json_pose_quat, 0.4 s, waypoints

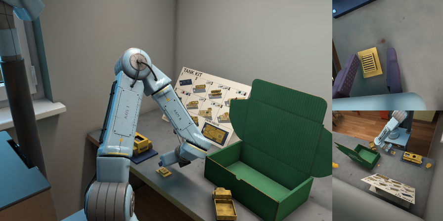R 407 116 46, 13 70 -70, 98 -17 0, 46. Camera -233 -529 663, 62 67 -41, 73 -68 1
{"arm": {"position": [0.407, 0.116, 0.046], "rotation": [0.247, -0.707, -0.593, -0.296], "gripper": 0.046}}

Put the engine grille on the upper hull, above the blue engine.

{"arm": {"position": [0.390, 0.116, 0.038], "rotation": [0.245, -0.682, -0.637, -0.263]}}
